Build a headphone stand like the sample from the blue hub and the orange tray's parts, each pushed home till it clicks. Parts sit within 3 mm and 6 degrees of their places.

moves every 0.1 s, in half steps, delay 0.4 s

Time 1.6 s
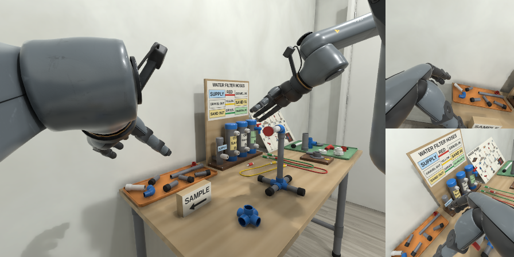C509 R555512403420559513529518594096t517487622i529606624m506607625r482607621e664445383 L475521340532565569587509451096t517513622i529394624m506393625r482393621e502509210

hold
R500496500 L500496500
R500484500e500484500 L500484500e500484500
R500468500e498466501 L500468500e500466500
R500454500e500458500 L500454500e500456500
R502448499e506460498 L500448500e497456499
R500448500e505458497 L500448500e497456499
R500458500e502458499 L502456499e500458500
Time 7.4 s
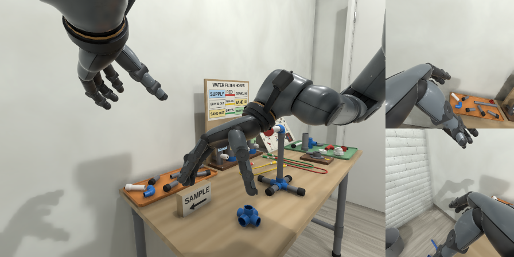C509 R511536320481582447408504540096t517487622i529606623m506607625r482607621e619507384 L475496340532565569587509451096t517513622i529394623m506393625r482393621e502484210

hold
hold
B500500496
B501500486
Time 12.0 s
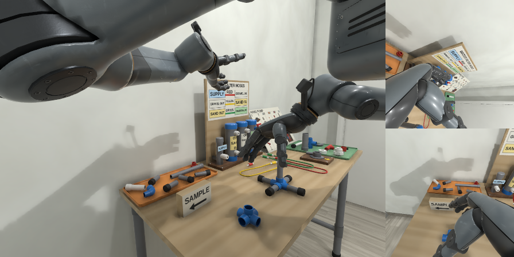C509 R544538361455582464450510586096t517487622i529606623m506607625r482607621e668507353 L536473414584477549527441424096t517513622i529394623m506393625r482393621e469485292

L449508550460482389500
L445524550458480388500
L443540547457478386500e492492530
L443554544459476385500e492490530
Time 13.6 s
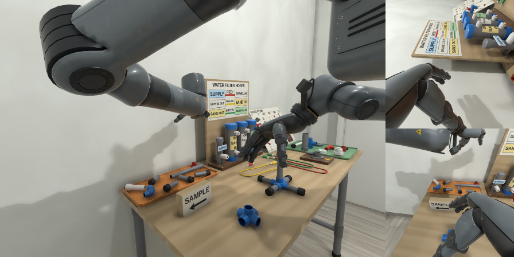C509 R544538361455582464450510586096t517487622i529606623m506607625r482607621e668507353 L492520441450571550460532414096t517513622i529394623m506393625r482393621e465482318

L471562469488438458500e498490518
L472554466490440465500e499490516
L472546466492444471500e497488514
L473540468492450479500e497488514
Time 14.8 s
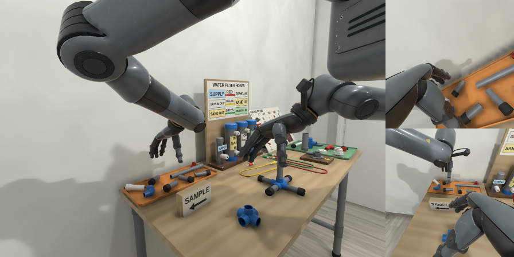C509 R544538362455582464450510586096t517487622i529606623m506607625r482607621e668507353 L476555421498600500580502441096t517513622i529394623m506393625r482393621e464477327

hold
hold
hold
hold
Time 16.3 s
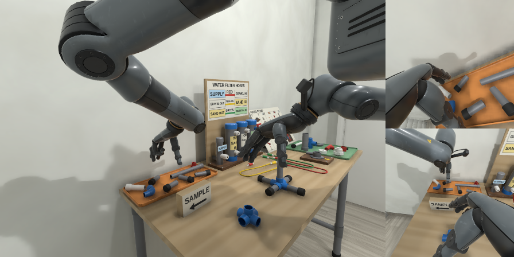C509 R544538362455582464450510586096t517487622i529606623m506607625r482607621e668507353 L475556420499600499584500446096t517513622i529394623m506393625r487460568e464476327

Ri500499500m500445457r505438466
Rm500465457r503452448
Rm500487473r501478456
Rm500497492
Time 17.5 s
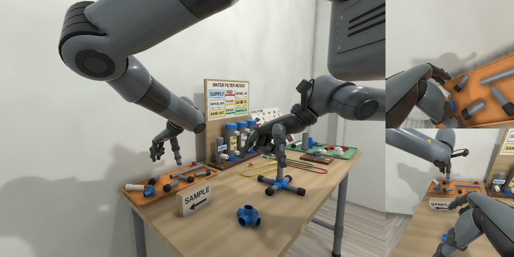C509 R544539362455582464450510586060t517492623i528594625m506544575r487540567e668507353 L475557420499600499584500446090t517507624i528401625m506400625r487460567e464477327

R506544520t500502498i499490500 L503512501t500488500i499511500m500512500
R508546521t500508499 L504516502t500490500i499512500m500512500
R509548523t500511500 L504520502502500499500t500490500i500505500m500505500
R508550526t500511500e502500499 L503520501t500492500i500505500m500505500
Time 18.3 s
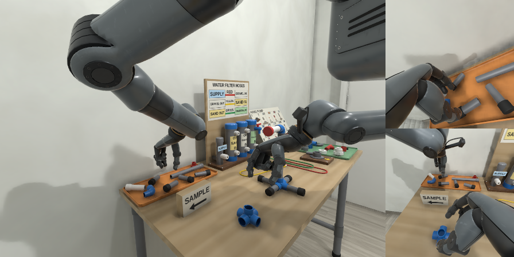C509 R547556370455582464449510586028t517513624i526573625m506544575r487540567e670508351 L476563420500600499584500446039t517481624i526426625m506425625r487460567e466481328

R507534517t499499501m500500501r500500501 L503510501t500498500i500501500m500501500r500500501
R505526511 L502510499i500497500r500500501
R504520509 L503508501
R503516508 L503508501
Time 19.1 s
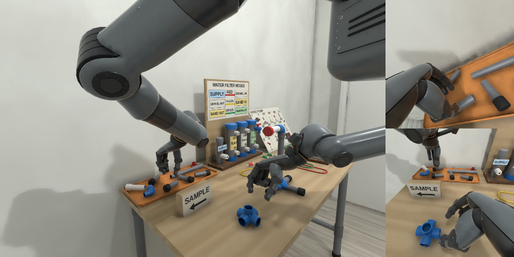C509 R549570377455582464449510586022t517520624i526573625m506544575r487540567e668510350 L478568421500600499584500446032t517477624i526429624m506429624r487460567e468485329

Rt500502500i500499500
R497510499i500498500 L502506499
R492522496500498500500 L501512497
R488532489500496500500 L499522498
R483540485 L497532499
R480538485 L500538500
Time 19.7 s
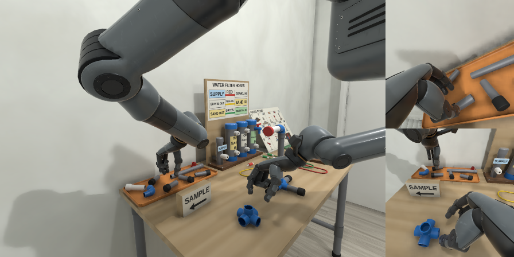C509 R549571377455582464449510586021t517520624i526572625m506544575r487540567e667510350 L478569421500600499584500446033t517478624i526428624m506428624r487460567e468485329

R483532485 L502538499
R486522488500500500500 L502532499
R490512490 L499524498
R493504493 L500518500
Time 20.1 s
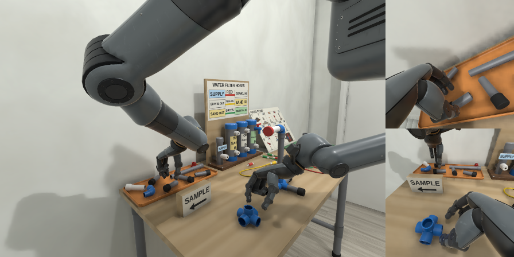C509 R545579375456582463448510585019t517521624i526571625m506544575r487540567e662514347 L478575421500600499584500446033t517478624i526428624m506428624r487460567e470489330

R498502497 L500510500
R499500498 L500504500
hold
hold
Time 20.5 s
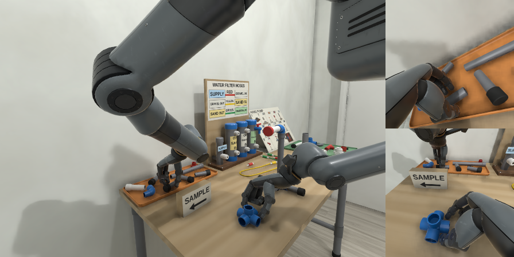C509 R542583372456582463448510585019t517522624i526571625m506544575r487540567e659516345 L478581421500600499584500446033t517478624i526428624m506428624r487460567e473492330

Rt500502500i500499500 Lt500498500m500501500
Rt500505500i500496500 Lt500494500i500504500m500505500
Rt500505500
Rt500504500i500495500 Lt500495500m500505500
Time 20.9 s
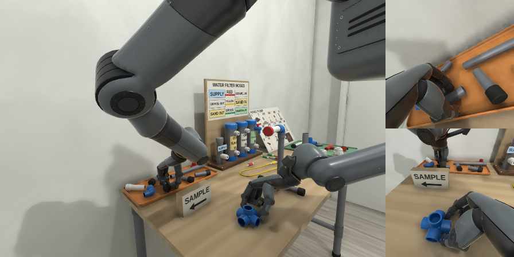C509 R542583372456582463448510585019t517522624i526571625m506544575r487540567e659516345 L478582421500600499584500446033t517478624i526428624m506429624r487460567e473492330

Rt501514496i499487496m500500499r500500499 Lt500496500i500504500m500505500
Rt503530489i498472488m500500497r500500497 Lt500496500i500504500m500505500
Rt504537484i497466483 Lt500496500m500505500
Rt505530488i498472487m500500497r500500497 Lt500501500i500504500m500499500
Rt507525491i498475490m500500497r500500497 Li500504500
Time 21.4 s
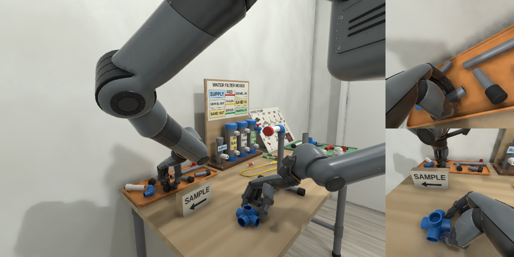C509 R542583372456582463448510585010t517527624i525565625m506544575r487540567e659516345 L478582421500600499584500446021t517471624i525433624m506435624r487460567e473492330

Rt508520493i498480492m500500497r500500497 Lt500493498i500501499m500504498
Rt508515496i499484495m500500497r500500497 Lt502473491i499509497m500513495r500500498
Rt506510498i499489497m500500497r500500497 Lt505458480i499517493m500520491r500500497
Rt505506499i499492498m500500497 Lt507454474i498523491m500523488
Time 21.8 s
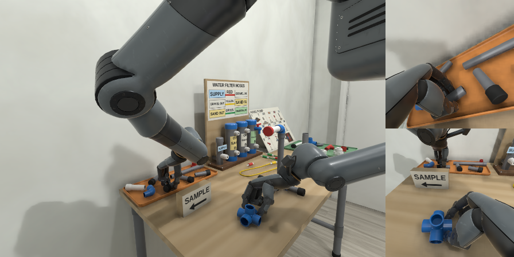C509 R542583372456582463448510585007t513531622i525564624m506544571r487540563e659516345 L478582421500600499584500446019t517472624i525437625m506435625r487460567e473492330

Rt503505499i499494498m500500497r500501497 Li498523490m500524487r500500497
Rt502504499i499496499m500500497r500501499 Lt508457475r500500497
Rt501504499m500501499r500502500
Rt501506499i499494499 Lr500500497
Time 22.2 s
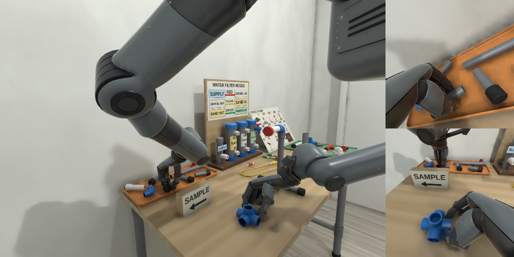C509 R542583372456582463448510585009t517529623i525565625m506544567r487540559e659516345 L478582421500600499584500446014t516467623i525436624m506437624r487460564e473492330

Rt502510498i499490497r500501500
Rt502511498i499489497m500500499r500500499
Ri499490497 Lr500499498
Rt502509498i499491498r500500499
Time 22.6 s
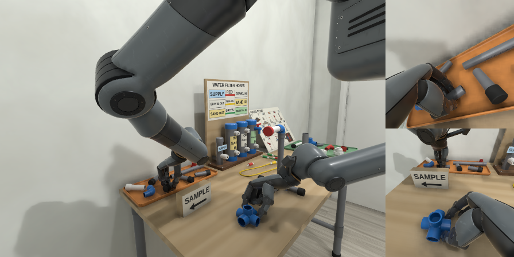C509 R542583372456582463448510585011t517528623i525566625m506545565r487542558e659516345 L478582421500600499584500446013t516466623i525436624m506437624r487460561e473492330

Rt501507498i499493498
Rt501505499i499495499 Lr500499498
Rt501504499i499496499m500500501r500500501
Rt502504499i500497499m500500503r500499502
Rt502503499i500498499m500499504r500499503
R503500505500506500500m500499504r500499504e502500499 L500494500
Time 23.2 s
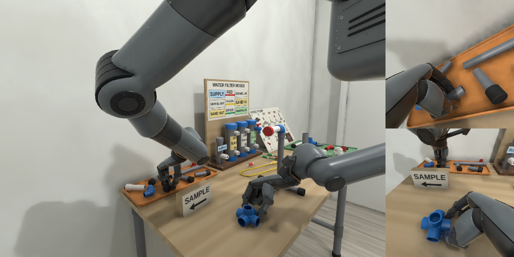C509 R542583372456582463448510585010t517528624i525565625m506545564r487542557e659516345 L478582421500600499584500446013t516466623i525436624m506437624r487459558e473492330

R506500513500512500500t501506499i499494499e503506486 L502486499
R512500521500520500500t501510498i499490497r500500501e502516467 L502468496500502500500e485478496
R515500526500528500500t502517496i499484495m500501498r500501498e500520454 L505450494e477466492
R516500523500526500500i499484494m500500497 L513432484500504500500e471456483
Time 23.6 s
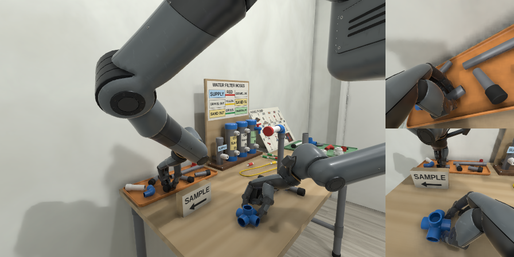C509 R542583373455582464449510586011t518527623i525566625m506544568r487541560e659516345 L478582421500600499584500446013t516466623i525436624m506437624r487458556e473492330

R513500518500520500500t502514497i499486496r500500497 L524420471500508500500e467446474
R507500510500512500500t502511497i499489497m500500497r500501497 L536420458502514499500
Rt502509498i499492498 L551428443502518499500
Rt502506498i499494498m500501498 L560444429501522497500
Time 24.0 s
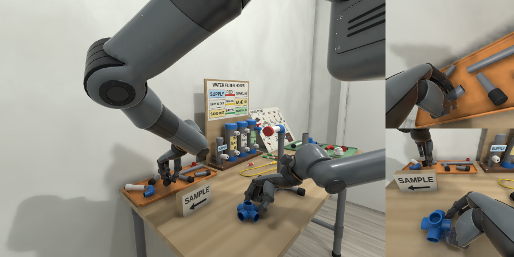C509 R545583378450582472465510593009t516529623i525565624m506544567r487542560e659519337 L479572419500600500583500444013t516466623i525436624m506437624r487458556e468486328

Rt502505499i499495499m500501500 L569460420501526497500
Rt502503499i499496499m500500501r500499501 L573482415501526497500
Rt502505499i499495499m500500502r500499502 L574498414501526497500e493468469
L573516415501526497500e498488472
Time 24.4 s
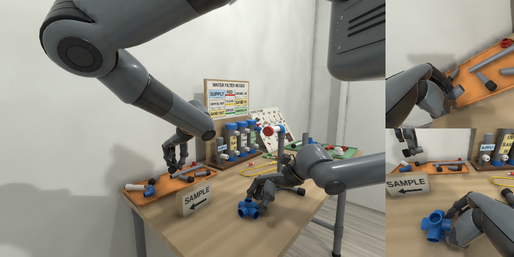C509 R546583379448582474470511595010t516528623i525565625m506544564r486543557e659520335 L491555404501600501573500432013t516466623i525436624m506437624r487458556e462472319

Rt501507499i499493498 L571532417501526497500e501508470
L566550423501524497500t509457475i498524490m500525487r500499500
Rm500500499r500500499 L559564430501522497500
Rt502506499i500494499 L549576444501516497500
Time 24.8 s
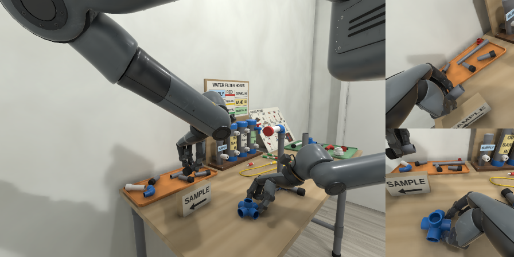C509 R546583379448582474470510595011t517528623i525565625m506545566r487542559e659520335 L504555388502600502561500420013t516466623i525436624m506437624r487458556e460465312

Rt502505499i500495499 L539580458501512497500
Rt502504499i500496499m500500501r500500501 L531572471501508497500
Rt501503499i500497499m500499503r500500502 L525558480500504500500e517544493
Rr500499503 L516540489500502500500
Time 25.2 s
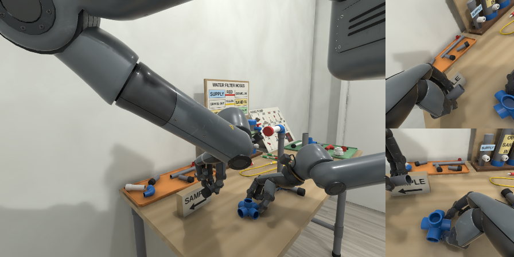C509 R546583379448582475470510595010t517528624i525565625m506545565r487542558e659520334 L517568373504600502547500412013t517467623i525436624m506438624r486457556e463476305

Rm500500503r500499503 L509524496
Rt501507499i500494499 L506510498
Rt501511498i499490497m500500499r500501499 L502504499
Rt501512498i499489497m500500497r500500497
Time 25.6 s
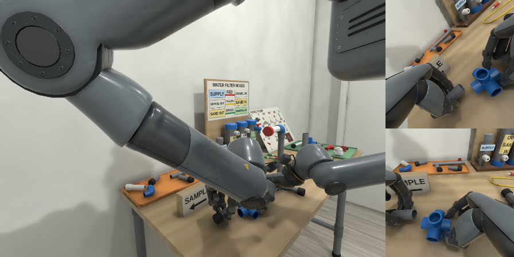C509 R546583379448582475470510595011t517527624i525566625m506544568r487542560e659520334 L523581368504600503543500410013t517467623i525436624m506438624r486457556e467486303

Rt501509498i499491498r500500497
Rt501506499i499495499m500500497r500501497
Rt501504499i499496499m500500499r500501499 L503502501497500502500
Rt501503499i499497499m500500501r500500501 L506502501496502508500
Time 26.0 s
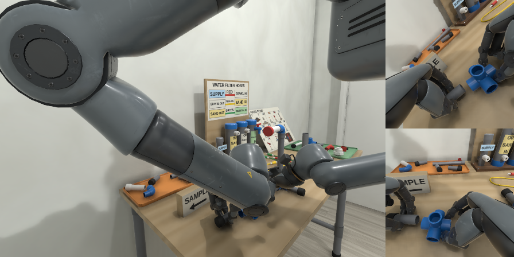C509 R546583379448582475470510595010t517528624i525565625m506544567r487542560e659520335 L523582368504600503543501410013t517467623i525436624m506438624r486457556e467487303

Rt501502499m500500503r500499503 L511502502492504513500
Ri500497499m500500504r500499503 L513502505491504516500
Rr500499503 L515500507494504512500
Rt501506499i499495499m500500502r500500502 L515500507495502506500
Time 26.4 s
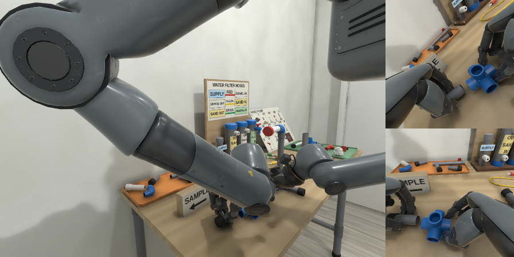C509 R546583379448582475470510595010t517528624i525566625m506544565r487542558e659520335 L524582368501600501543500410013t517467623i525436624m506438624r486457556e468488303

Rt501510498i499491498m500500499r500500499 L515500507498500501500
Rt502513497i499488496m500500497r500501497 L513502508502500496500
Rt502511498i499490497 L510502508504500495500
Rt502508498i499492497m500500497r500501497 L506502505
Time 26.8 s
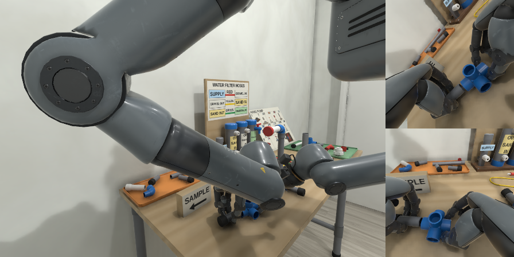C509 R546583379448582475470510595010t517527623i525565625m506544569r487541562e659520335 L527583369492600496540499408013t518467623i525436624m506438624r486457556e471494306

Rt502507499i500493498m500500497 L505500504501500497500
Rt502506499i500494499m500501498
L500502500502500499500
hold
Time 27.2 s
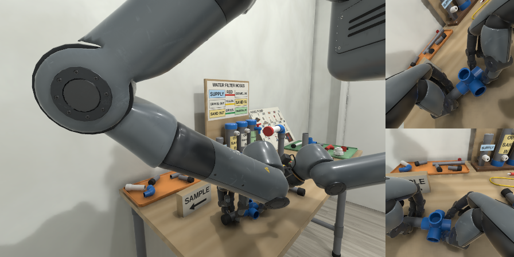C509 R546583379448582475470510595010t517528623i525565625m506544566r487542559e659520335 L529583370494600497540500408013t518467623i525436624m506438624r486457556e472495306

Rt501505499i500495498m500500501r500500501
Rt501503500i500496499m500499503r500500502 L500500500
Ri500497499m500499504r500499503 L504500502
Rm500499504r500499503 L508502504
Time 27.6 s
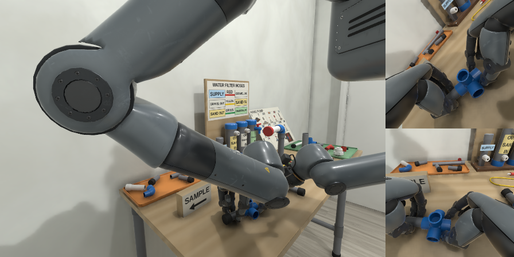C509 R546583379448582475470510595011t517528624i525565625m506545564r487542558e659520335 L529583370495600498540500408013t518467623i525436624m506438624r486457556e472495306

Rt500503499m500500503r500499503 L515502507
Ri500498499m500500502 L521500510
Rt501502499m500500502r500500502 L524500513
Ri500497500m500500502r500500502 L524500513
Rt502506499i499493499m500500501r500500501 L521500510e509512513
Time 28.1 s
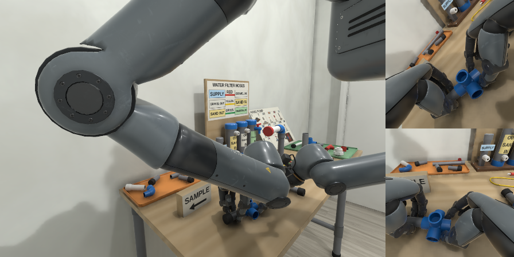C509 R546583379448582475470510595011t517527624i525566625m506544569r487541561e659520335 L530583371495600498540500408013t518467623i525436624m506438624r486457556e473497307

Rt503513497i499486496m500500499r500500499 L517500507
Rt504519495i498481494m500500497r500500497 L509500503
Rt504515496i499484495 L503500501t508456474i498522491m500523488
Rt504513497i499487496m500500497r500500497 L494500495
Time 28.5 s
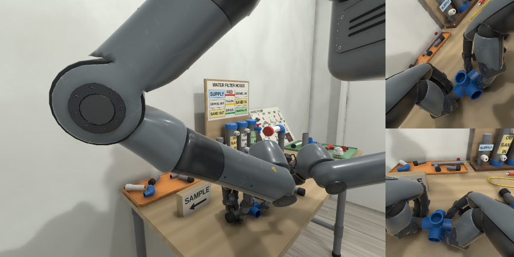C509 R547583380449582475470511595010t515528623i525566625m506544571r487541563e660520335 L533583372494600497541500409013t516467623i525437624m506438624r486457556e475499308

Rt504509498i499490497m500500497r500500497 L484500491
Rt503506499i499493498m500500497 L480500489
Rt502504500i499495499r500501498 L483500490
Rt501504499i499496499m500501500r500501500 L488502494
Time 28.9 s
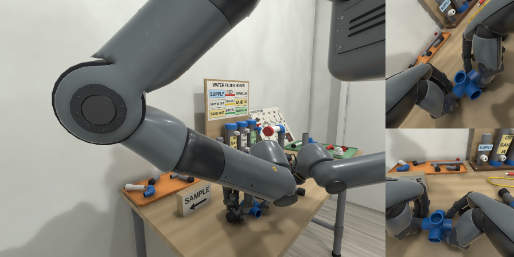C509 R547583380449582475470511595009t515529623i525565625m506544569r487541561e660520335 L532583372494600498540500409013t516467623i525436624m506438624r486457556e474498308

Ri500497499m500500502r500500502
Rt500504499m500500503r500500503
Rt500503499i500498499m500500503r500499503
Rm500500502
